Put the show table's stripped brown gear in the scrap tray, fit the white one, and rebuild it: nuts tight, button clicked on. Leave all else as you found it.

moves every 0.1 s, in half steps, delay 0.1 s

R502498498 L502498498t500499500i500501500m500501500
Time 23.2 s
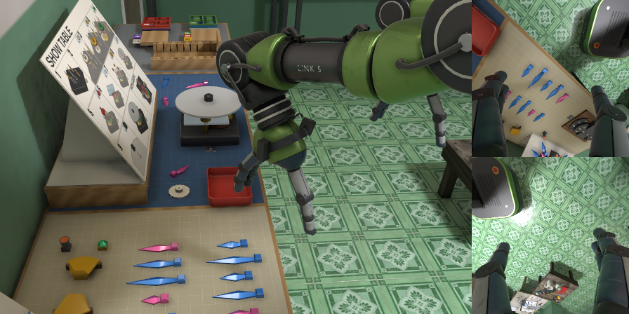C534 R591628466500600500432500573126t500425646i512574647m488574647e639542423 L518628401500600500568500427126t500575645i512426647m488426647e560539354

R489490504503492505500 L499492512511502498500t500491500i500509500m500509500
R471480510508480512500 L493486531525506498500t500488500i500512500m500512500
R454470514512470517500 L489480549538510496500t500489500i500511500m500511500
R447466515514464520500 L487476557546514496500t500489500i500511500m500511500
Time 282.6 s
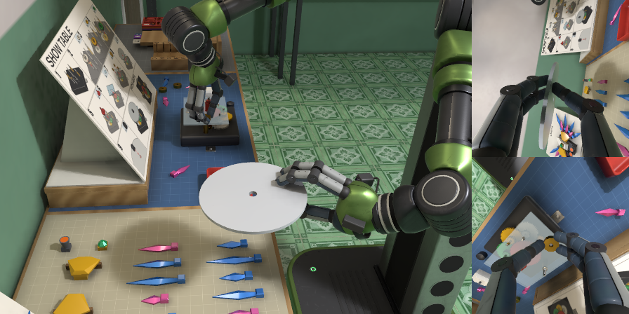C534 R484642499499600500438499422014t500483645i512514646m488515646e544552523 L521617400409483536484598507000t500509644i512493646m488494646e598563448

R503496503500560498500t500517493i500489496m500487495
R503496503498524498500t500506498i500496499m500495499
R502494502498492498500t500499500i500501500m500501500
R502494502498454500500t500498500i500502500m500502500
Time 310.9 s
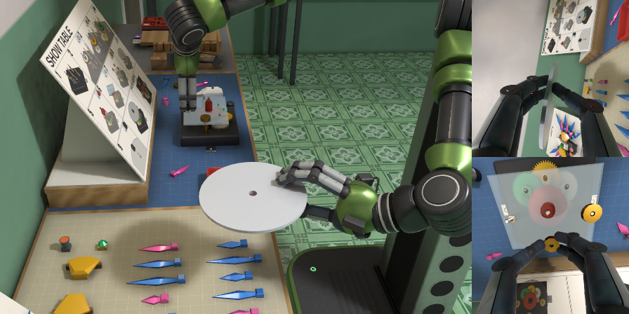C534 R472642512499600499499499400014t500484645i512514646m488516646e547555529 L522617400409483537484598507000t500509644i512493646m488494646e598563448

R500496500500642498500
R500496500500632498500
R502496502500614498500
R502496502500586498500
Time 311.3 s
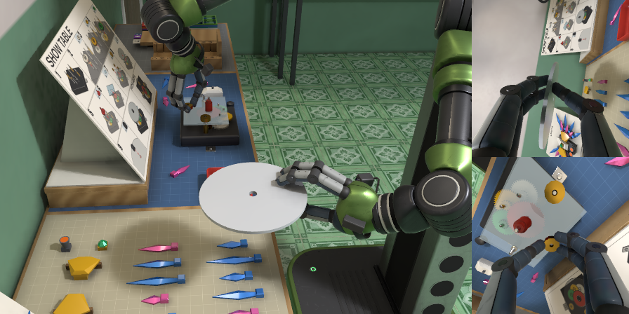C534 R472642512499600500428499430014t500484645i512514646m488516646e533547527 L522617400409483536484598507000t500509644i512493646m488494646e598563448

R502496502500556498500t500516493i500489496m500488496
R502496502498522498500t500506498i500496499m500496499
R501494504498492500500t500499500i500501500m500501500
R501494504498458500500t500498500i500502500m500502500
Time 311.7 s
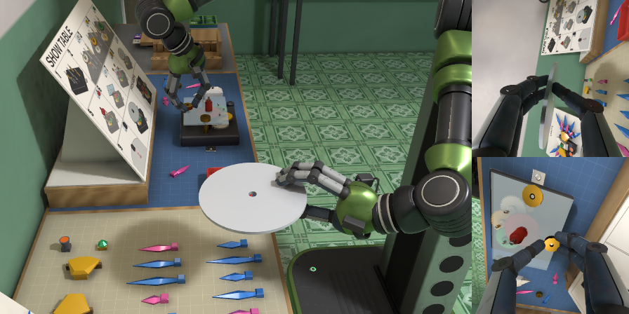C534 R472641512500600500411500454015t500483645i512515646m488516646e529544528 L521617400409483536484598507000t500509644i512493646m488494646e598563448

R501494504500426500500t500497500i500502500m500503500
R500494502500396500500t500497500i500502500m500503500
R500496502500374500500i500501499
R502498502500362500500i500502499
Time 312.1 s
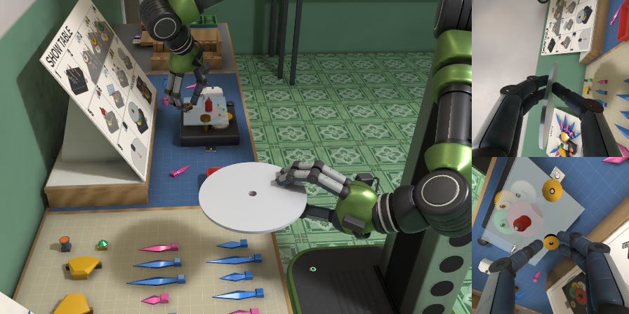C534 R472641512500600499439500421022t500480645i512519647m488520646e533546527 L521617400409483537484598507000t500509644i512493646m488494646e598563448

R502498502502358500500t500499500i500502500m500501500
R502498502502356502500t500498500i500502500m500501500
R502498502502356502500i500502501m500501500
R502500502502356502500m500501500
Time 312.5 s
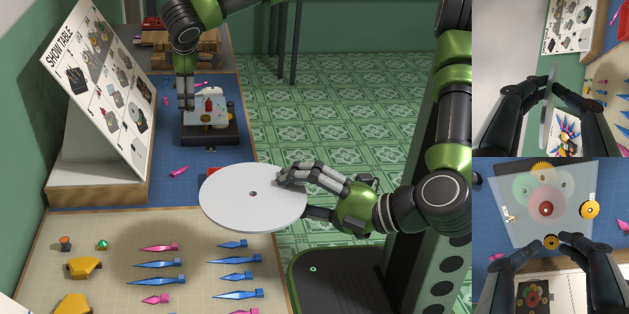C534 R471641512501600499516499401026t500478645i512520646m488521647e546554529 L521617400409483537484598507000t500509644i512493646m488494646e598563448

R502500500500358502500
R500502500500368502500
R500502500499386504500t500503501i500496500m500496500
R500502500499416504500t500504501i500495500m500495500
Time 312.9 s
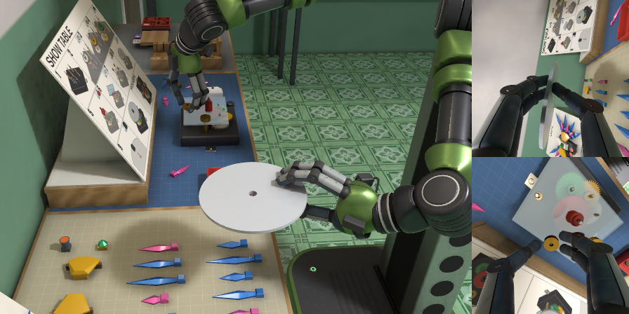C534 R471641512502600500582499442027t500477645i512522647m488522647e560560535 L522617400409483537484598507000t500509644i512493646m488494646e598563448

R500500500499446504500t500504500i500495500m500495500
R500498500500472502500t500506500i500495500m500495500
Rt500506500i500495500m500500499
Rt500501499i500499499m500498499
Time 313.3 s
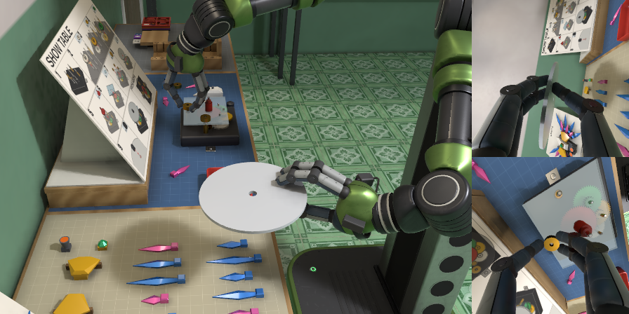C534 R471641512500600501596500470018t500482646i512517647m488518647e565562538 L521617400409483536484598507000t500509644i512493646m488494646e598563448

Rt500509496i500493497m500492497
Rt500515492i500487494m500486495
Rt500516493i500487495m500486495
R502498500498504500500
R502498500500512500500
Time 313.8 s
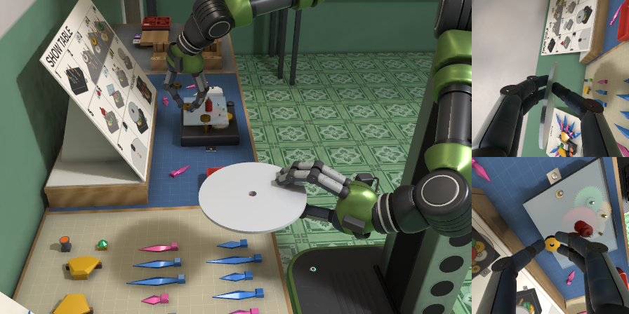C534 R471641512500600500596500471015t500484645i512515646m488517646e565562538 L521617400409483537484598507000t500509644i512493646m488494646e598563448

R504498501500532500500
R504498501500560502500
R504498501500590502500
R504498499500616500500t500517493i500488495m500485495
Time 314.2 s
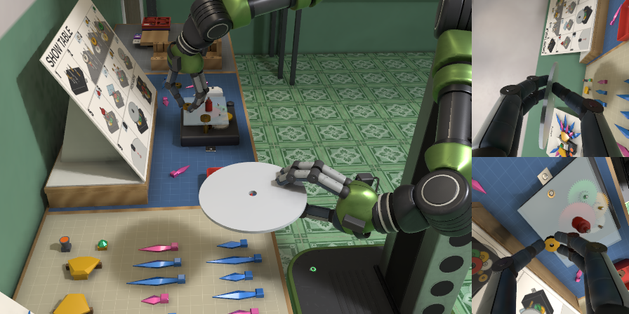C534 R471642512500600500587500451014t500484645i512514646m488516646e563561537 L521617400409483536484598507000t500509644i512493646m488494646e598563448

R504498499500634500500t500519492i500486495m500483494
R502498498502642500500t500521490i500484494m500482493
R502498498502644500500
R502498498502646498500
